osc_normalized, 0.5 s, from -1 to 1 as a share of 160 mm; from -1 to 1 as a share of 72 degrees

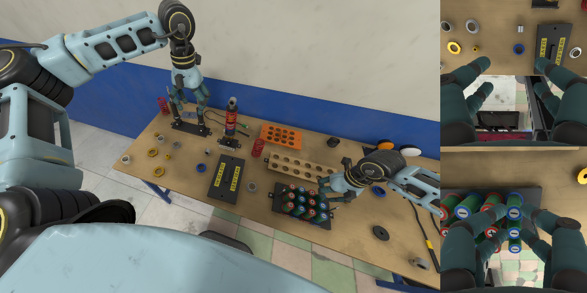R 415 -298 901, 0 0 -100, -2 -100 0, 14, tips 18 -15 131, 19 15 131, -19 15 131, -19 -14 131. L 469 238 1127, 0 0 -100, 0 -100 0, 51, tips 19 32 131, 19 -35 132, -19 -35 132, -19 35 131. Base. Camera 123 23 1447, 55 19 -81, 32 -95 0

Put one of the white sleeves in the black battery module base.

[-0.003, 0.003, 0.094, 0.000, 0.000, 0.000, 0.74, 0.000, 0.000, 0.000, 0.000, 0.000, 0.000, 0.000, 0.000, 0.000, 0.000, 0.000, 0.000, 0.003, -0.002, -0.001, 0.000, 0.000, 0.000, 0.54, 0.000, -0.048, -0.012, 0.000, 0.071, -0.011, 0.000, 0.071, -0.011, 0.000, -0.071, -0.011, 0.000, 0.000, 0.000]
